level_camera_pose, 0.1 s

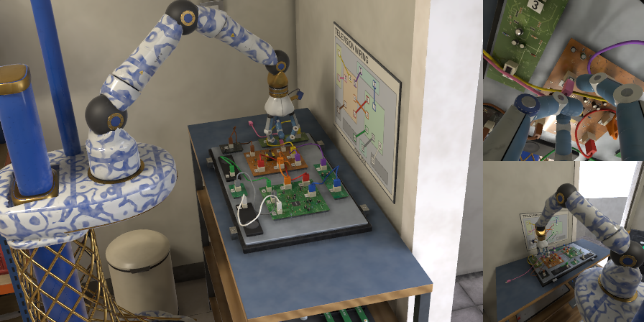R 60 975 1882, 0 100 0, 19 0 -98, 26, tips 0 14 129, 21 12 147, -21 12 147. Base. Camera 1053, -3 49 87, 100 6 0
R515744721500600500519500402026t500500500i500500500m500500500 B500500500

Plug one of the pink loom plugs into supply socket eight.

Rt500500498
